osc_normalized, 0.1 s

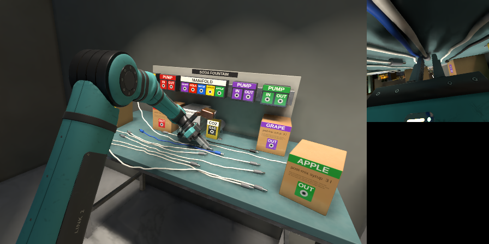R 859 -171 800, -5 -78 -63, 100 -7 0, 20. Base. Camera 8 -289 1198, 91 26 -31, 30 -95 6

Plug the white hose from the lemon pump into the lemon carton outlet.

[0.000, 0.000, 0.000, 0.000, 0.000, 0.000, 0.63, 0.000, 0.000, 0.000]
